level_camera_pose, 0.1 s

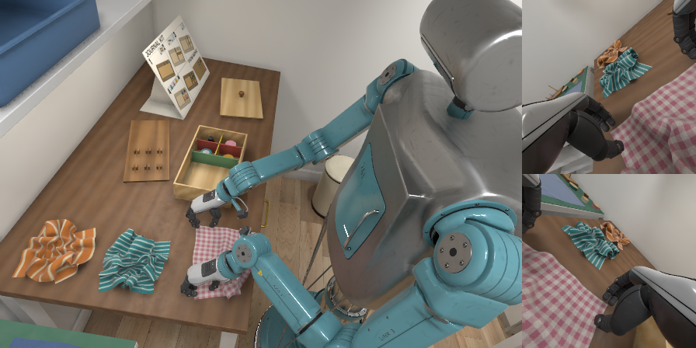R -56 821 597, 2 100 -1, -100 2 -2, 28, tips 15 25 124, 21 68 125, 4 68 125. L -35 821 395, 1 100 1, 99 -1 16, 28, tips 15 -25 124, 21 -69 125, 4 -68 125. Base. Camera 853, 10 70 71, 99 -14 0
R486705399502600499400502498028t500500500i500500500m500500500 L491705349501600501599499516028t500500500i500500500m500500500 B500500500

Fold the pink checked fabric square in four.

R486706399i500501500m500501500 L491706349501600501599499516028
